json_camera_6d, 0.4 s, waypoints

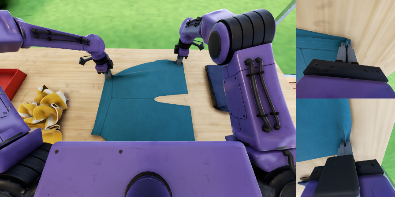R 193 -231 700, 0 43 90, 6 -90 43, 5. L -229 -134 652, 0 44 90, 0 -90 44, 8. Base. Head 0 64. Camera 544, 0 -44 -90
{"right": {"position": [0.193, -0.231, 0.700], "rotation": [-0.998, -0.054, 0.023, 0.059, -0.901, 0.429], "gripper": 0.005}, "left": {"position": [-0.229, -0.134, 0.652], "rotation": [-1.000, -0.003, 0.003, 0.004, -0.900, 0.435], "gripper": 0.008}, "base": [0.000, 0.000, 0.000], "head": [-0.001, 1.120]}

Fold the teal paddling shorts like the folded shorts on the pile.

{"right": {"position": [0.194, -0.227, 0.703], "rotation": [-0.998, -0.055, 0.026, 0.061, -0.897, 0.438], "gripper": 0.000}, "left": {"position": [-0.230, -0.130, 0.654], "rotation": [-1.000, -0.004, 0.000, 0.004, -0.898, 0.440], "gripper": 0.008}, "base": [0.000, 0.000, 0.000], "head": [0.000, 1.118]}
